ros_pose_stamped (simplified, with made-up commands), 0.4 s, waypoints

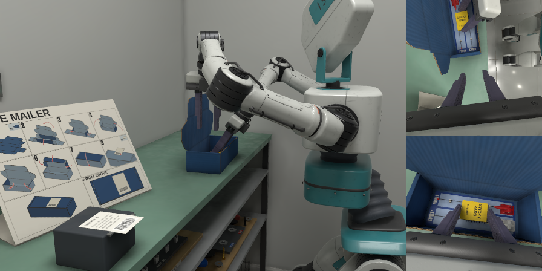R 472 -61 901, 56 4 -83, 7 -100 0, 68. L 430 141 1038, 8 -17 -98, -99 -8 -7, 44. Base. Camera 20 1237 1249, 35 -91 -20, -93 -36 -1
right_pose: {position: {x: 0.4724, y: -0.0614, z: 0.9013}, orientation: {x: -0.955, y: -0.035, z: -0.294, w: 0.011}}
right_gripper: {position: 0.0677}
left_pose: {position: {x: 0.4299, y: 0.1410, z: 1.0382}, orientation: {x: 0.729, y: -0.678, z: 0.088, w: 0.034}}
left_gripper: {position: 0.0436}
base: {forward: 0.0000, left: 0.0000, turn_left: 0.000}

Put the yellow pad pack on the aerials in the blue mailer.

right_pose: {position: {x: 0.4725, y: -0.0626, z: 0.8989}, orientation: {x: -0.956, y: -0.035, z: -0.291, w: 0.009}}
right_gripper: {position: 0.0817}
left_pose: {position: {x: 0.4302, y: 0.1410, z: 1.0379}, orientation: {x: 0.730, y: -0.678, z: 0.087, w: 0.033}}
base: {forward: -0.0001, left: 0.0000, turn_left: 0.000}
